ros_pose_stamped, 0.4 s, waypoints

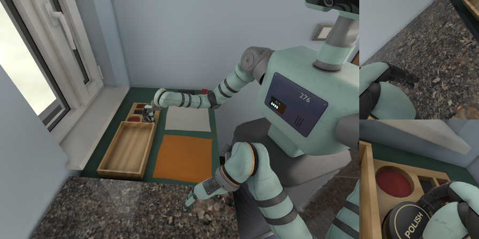R 485 -437 33, 20 8 -98, 36 -93 0, 65, tips 13 -2 104, 18 76 105, 3 76 105. L 421 114 155, 0 0 -100, -100 0 0, 81, tips 13 10 103, 18 -89 104, 3 -90 105. Base. Camera 550 297 663, -24 -71 -66, -95 33 0
right_pose: {position: {x: 0.4847, y: -0.4367, z: 0.0329}, orientation: {x: -0.977, y: -0.183, z: -0.104, w: 0.019}}
right_gripper: {position: 0.0651}
right_thumb: {thumb_x: 0.0128, thumb_y: -0.0019, thumb_z: 0.1042}
right_index: {index_x: 0.0178, index_y: 0.0760, index_z: 0.1052}
right_middle: {middle_x: 0.0035, middle_y: 0.0756, middle_z: 0.1053}
left_pose: {position: {x: 0.4208, y: 0.1144, z: 0.1547}, orientation: {x: 0.707, y: -0.707, z: -0.001, w: 0.001}}
left_gripper: {position: 0.0806}
left_thumb: {thumb_x: 0.0128, thumb_y: 0.0103, thumb_z: 0.1033}
left_index: {index_x: 0.0178, index_y: -0.0890, index_z: 0.1043}
left_middle: {middle_x: 0.0034, middle_y: -0.0895, middle_z: 0.1052}
base: {forward: 0.0000, left: 0.0000, turn_left: 0.000}

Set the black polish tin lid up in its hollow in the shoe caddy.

right_pose: {position: {x: 0.4846, y: -0.4362, z: 0.0331}, orientation: {x: -0.977, y: -0.183, z: -0.104, w: 0.019}}
right_gripper: {position: 0.0806}
right_thumb: {thumb_x: 0.0128, thumb_y: -0.0072, thumb_z: 0.1042}
right_index: {index_x: 0.0179, index_y: 0.0866, index_z: 0.1053}
right_middle: {middle_x: 0.0036, middle_y: 0.0895, middle_z: 0.1052}
left_pose: {position: {x: 0.4207, y: 0.1147, z: 0.1547}, orientation: {x: 0.707, y: -0.707, z: -0.001, w: 0.000}}
base: {forward: -0.0001, left: 0.0000, turn_left: 0.000}
